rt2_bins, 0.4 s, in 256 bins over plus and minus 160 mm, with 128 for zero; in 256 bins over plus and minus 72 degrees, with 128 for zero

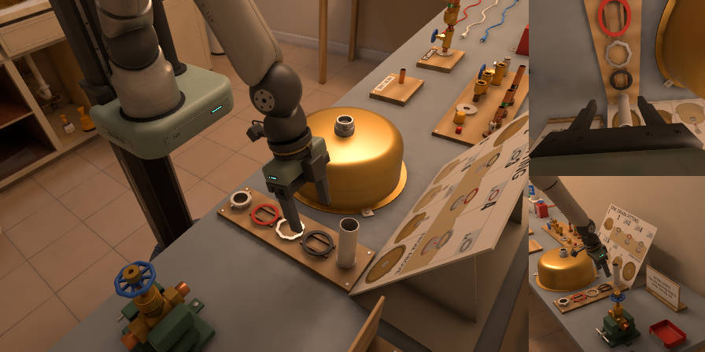R 550 -54 117, 28 -3 -96, 3 100 -2, 74. Camera 790 -402 584, -52 53 -67, 77 63 -10

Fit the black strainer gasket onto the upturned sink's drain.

0 131 138 89 130 125 124 83
